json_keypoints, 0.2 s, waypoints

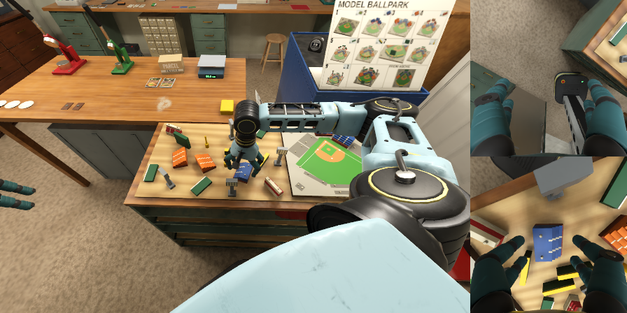R 394 -249 68, 0 0 -100, 79 61 0, 70, tips 18 -43 131, 19 43 131, -19 43 131, -19 -43 131. L 467 307 248, 0 0 -100, 0 -100 0, 112, tips 19 66 131, 19 -66 131, -19 -66 131, -19 66 131. Base. Head -32 53. Camera 116 -39 580, 51 -32 -80, -53 -85 0
{"right": {"points": [393.4, -248.9, 187.6, 358.0, -276.4, 67.5, 429.7, -221.4, 67.7], "thumb": [18.5, -43.3, 131.0], "index": [18.6, 43.3, 131.2], "middle": [-18.6, 43.2, 131.3], "ring": [-18.6, -43.1, 131.0]}, "left": {"points": [466.7, 307.1, 367.5, 466.5, 241.2, 247.6, 466.5, 372.9, 247.5], "thumb": [18.6, 66.1, 131.0], "index": [18.6, -66.1, 131.0], "middle": [-18.6, -66.1, 131.0], "ring": [-18.6, 66.1, 131.0]}, "base": [0.0, 0.0, 0.000], "head": [-0.560, 0.918]}

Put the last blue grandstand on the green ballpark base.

{"right": {"points": [394.3, -248.8, 169.1, 361.9, -274.0, 49.0, 427.6, -223.6, 49.2], "thumb": [18.5, -40.3, 131.0], "index": [18.6, 40.3, 131.2], "middle": [-18.6, 40.2, 131.3], "ring": [-18.6, -40.2, 131.0]}, "left": {"points": [466.8, 307.3, 367.4, 466.7, 241.4, 247.4, 466.7, 373.1, 247.4]}, "head": [-0.558, 0.919]}
